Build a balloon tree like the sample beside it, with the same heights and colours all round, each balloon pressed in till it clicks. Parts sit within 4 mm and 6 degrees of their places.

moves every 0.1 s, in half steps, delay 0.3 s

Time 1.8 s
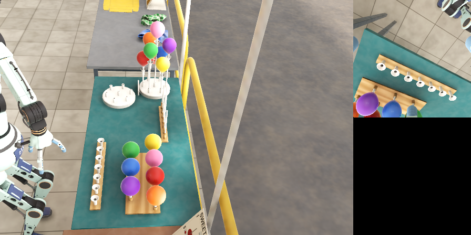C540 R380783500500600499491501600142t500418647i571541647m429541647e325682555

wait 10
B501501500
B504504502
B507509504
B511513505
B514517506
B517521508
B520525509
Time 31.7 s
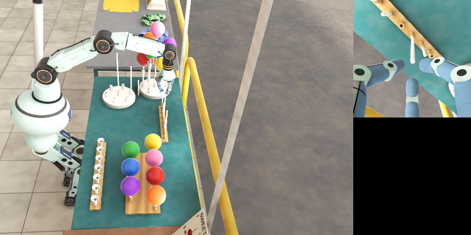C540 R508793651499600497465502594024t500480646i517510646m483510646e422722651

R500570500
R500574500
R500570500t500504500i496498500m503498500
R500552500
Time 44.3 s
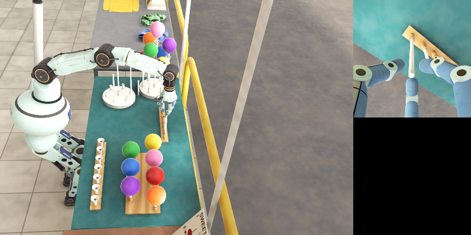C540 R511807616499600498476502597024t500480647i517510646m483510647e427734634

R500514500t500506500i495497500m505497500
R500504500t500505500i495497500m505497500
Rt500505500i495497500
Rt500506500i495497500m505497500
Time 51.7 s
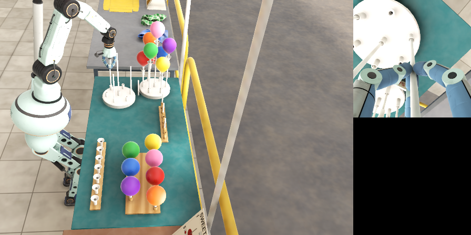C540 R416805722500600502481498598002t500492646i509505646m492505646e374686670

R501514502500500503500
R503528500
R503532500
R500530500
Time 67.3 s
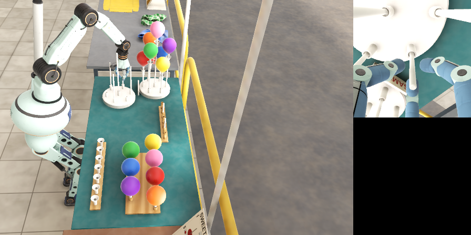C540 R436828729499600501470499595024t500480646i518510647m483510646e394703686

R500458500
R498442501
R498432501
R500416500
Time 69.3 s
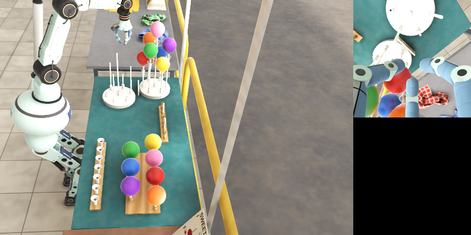C540 R443759715499600502460497592024t500480646i518510647m483510646e374684663

R553560423502480496500
R559558428500478497500
R563558432502478499500
R568560438503478497500
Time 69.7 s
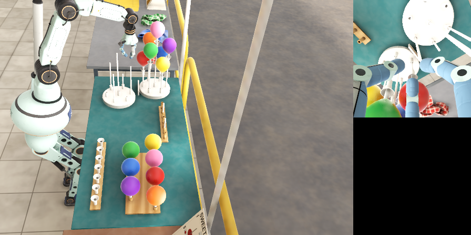C540 R453771697499600505447496585024t500480646i518510647m483510646e378685660

R572560443502478496500
R578560449502478496500
R580558455502478496500
R585558458502478496500
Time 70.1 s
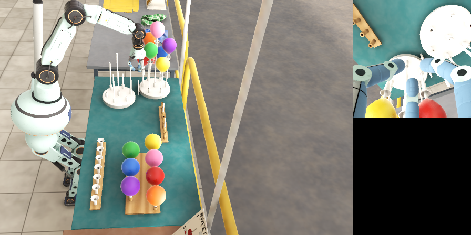C540 R468784682499600506433495574024t500480646i518510647m483510646e391692659

R586558463503480497500
R586560465503482497500
R583562468502482496500
R573564471502486496500
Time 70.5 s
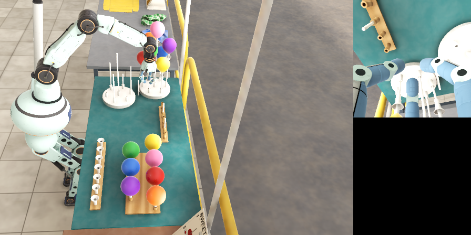C540 R486797672499600508422495562024t500480646i518510647m483510646e408705657

R559562476502488496500
R538552486502492496500
R519538494500496497500
R506520500
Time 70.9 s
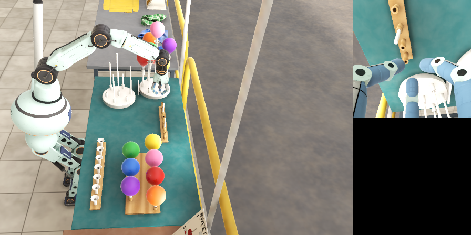C540 R503811665500600510414495552024t500480646i518510647m483510646e422722654

R501506502
hold
hold
R500518500
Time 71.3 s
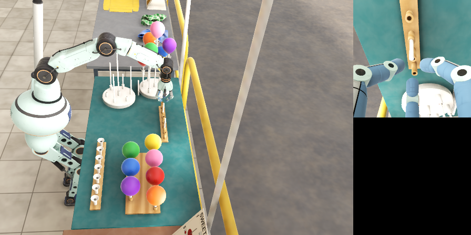C540 R507818663500600510413496549024t500480646i518510647m483510646e425727653

R502538499502500499500
R502554499
R500558500t500505500i496497500m503497500
R500548500
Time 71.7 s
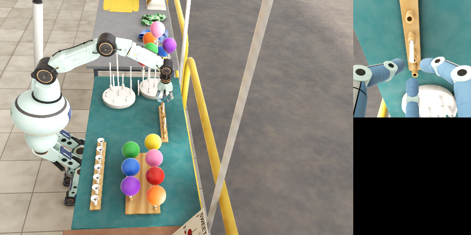C540 R507822663501599510413496549024t500480646i518510647m483510646e425728653

R500534500i496497500m504498500
R499518498t500505500i495498500m504498500
Ri495498500m504498500
Rt500504500i495498500m504498500
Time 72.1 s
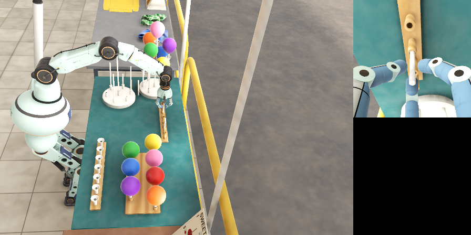C540 R507833663501599511413496549016t500485646i514508647m486508646e428733653

Rt500505500i495497500m504498500
Ri495497500m504497500
Rt500501500i499499499m501499500
Rt500504497i494496495m506496496
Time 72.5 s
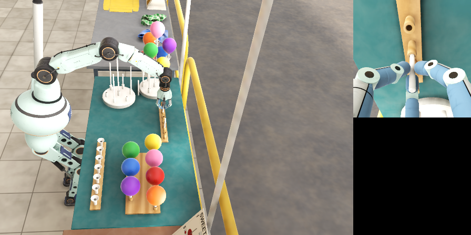C540 R507833663501599510413496549006t500490647i509506647m490506647e428733653

Rt500508495i489493492m511494492
Rt500511494i486492491m514492491
Rm513493492
Rm512493493
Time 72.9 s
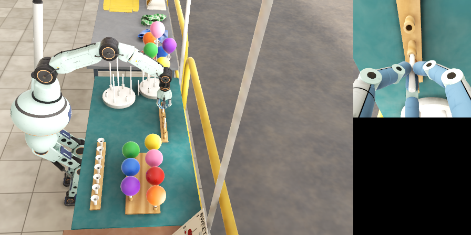C540 R507833663501599510413496549003t500491646i508505646m491505646e428733653

Rt500509495
R501496502
R500480500
R500464500
R500450500
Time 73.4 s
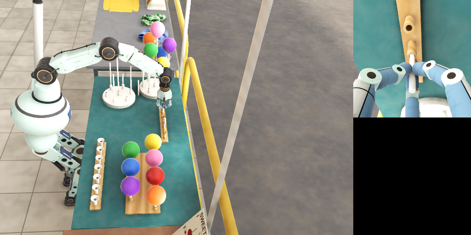C540 R507833663501599510413496549003t500491646i508505646m491505646e428733653

R500440500
R500446500
R500458500
R500478500
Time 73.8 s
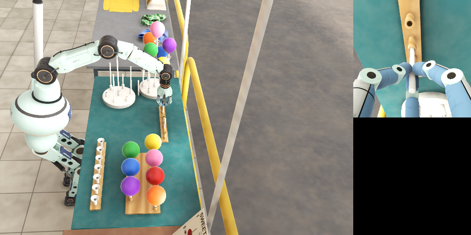C540 R507824663501599510413496549003t500491646i508505646m491505646e425728653

hold
hold
hold
R484498509
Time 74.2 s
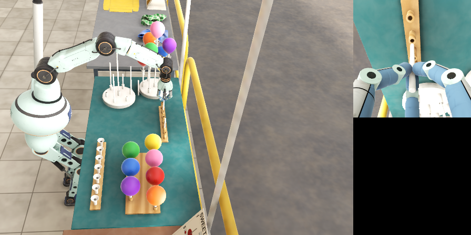C540 R507817663501599510413496549003t500491646i508505646m492505646e424726653

R466496519500498500500
R443492528498494501500
R428490536498492501500
R417490542499492498500
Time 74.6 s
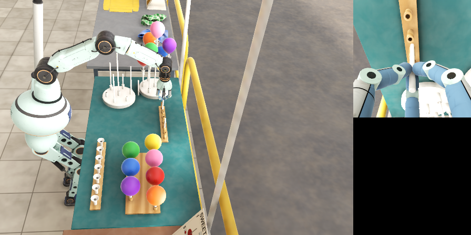C540 R503817665501599511413496548003t500491646i508505646m492505646e422722654

R413490543497490500500
R412492544498490501500i487494493m512492493
R413492543500490503500
R413494543498488501500
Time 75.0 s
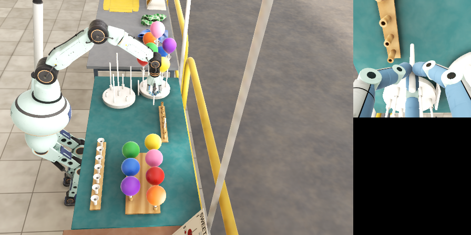C540 R486815674501600509409497542003t500491646i508505646m492505646e411708658

R413496543498488501500
R412498544498490501500
R416500543498492501500
R423504540500492503500
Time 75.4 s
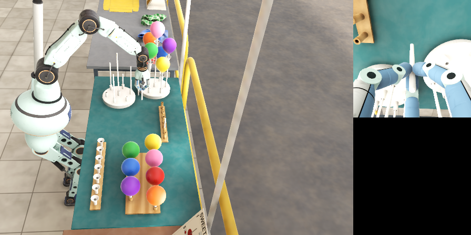C540 R466814684500600508406497535003t500491646i508505646m491505646e399698662

R437510531500494503500
R457514521
R475516514500498500500
R490512506
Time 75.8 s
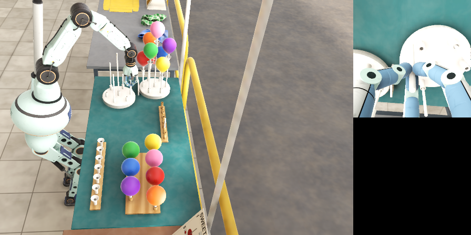C540 R449815692499600507404497529003t500491646i508505646m491505646e391693664

hold
hold
hold
R498504501
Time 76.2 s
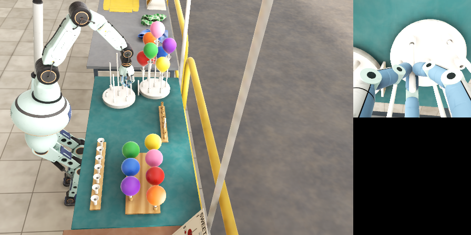C540 R446817694499600507404497528003t500491646i508505646m491505646e391693665

R498508504
R498512504
R498512501
R500512500
R500510500
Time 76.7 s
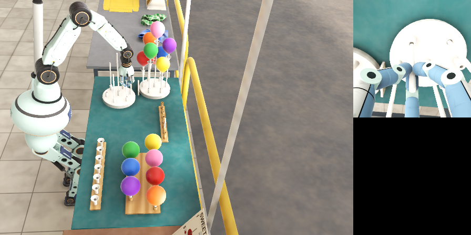C540 R446818694499600507404497528003t500491646i508505646m491505646e391693666

R500506500
hold
hold
R502514499501500502500
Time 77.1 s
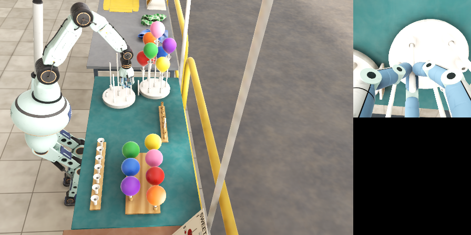C540 R446821694499600507404497528003t500491646i508505646m491505646e393694666

R503528497503500503500
R504532499
R503530500
R500518500
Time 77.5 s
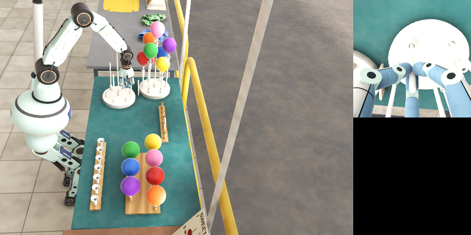C540 R446823694498600508404496529003t500491646i508505646m491505646e395696667

R499506498
hold
hold
hold
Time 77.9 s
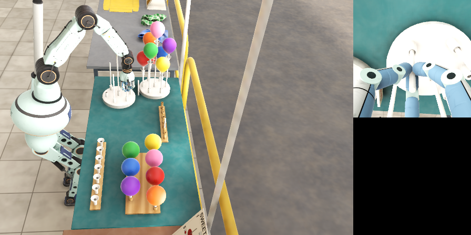C540 R446828694498600508404496528003t500491646i508505646m491505646e397698668

Rt500508496i490494494m510494494
Rt500503499i496498498m504498498
Rt500499500i501500500m499500500
Rt500497500i502502500m497501500
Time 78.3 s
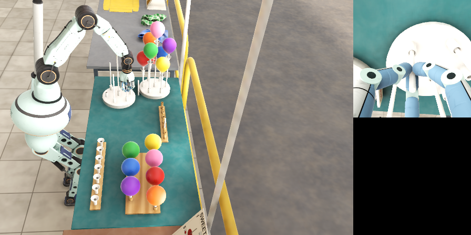C540 R446828694498600508404496528003t500491646i508505646m491505646e397698668

Rt500495500i504503500m496502500
Rt500490500i508505500m492505500
Rt500492500m494504500
hold
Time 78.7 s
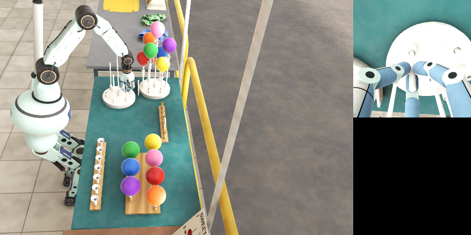C540 R446828694498600508404496528008t500488646i510506646m489506646e397698668

Ri502501500
hold
hold
hold
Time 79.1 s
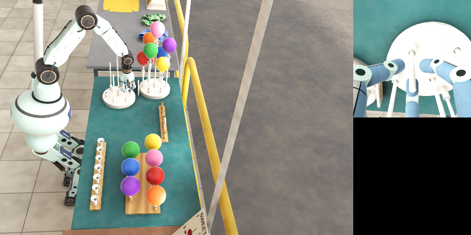C540 R446828694498600508404496528024t500480646i517510647m483510646e397698668

hold
R500480500
R500458500
R500446500
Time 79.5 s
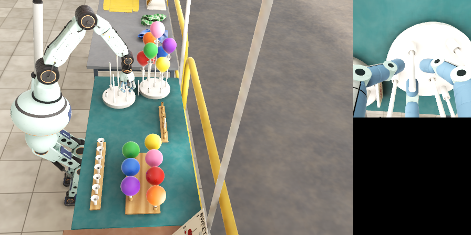C540 R446828694498600508404496528024t500480646i517510647m483510646e397698668

R503444497
R520454480498500501500
R541470459498502501500
R560482441498506501500
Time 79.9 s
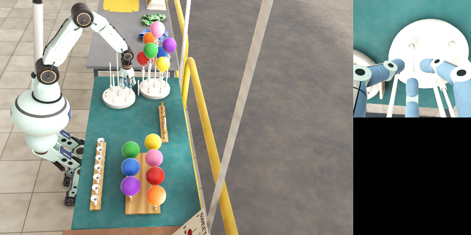C540 R446817694498600508404496528024t500480646i517510647m483510646e391693665

R571488426497508500500
R575494422496506498500
R575496422496506498500
R577498421496508498500
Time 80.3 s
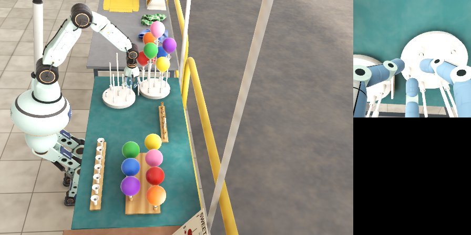C540 R458812681498600507405496532024t500480646i517510647m483510646e395694660

R578500422496510498500
R578500422496510498500
R577500421496510498500
R575502422496508498500
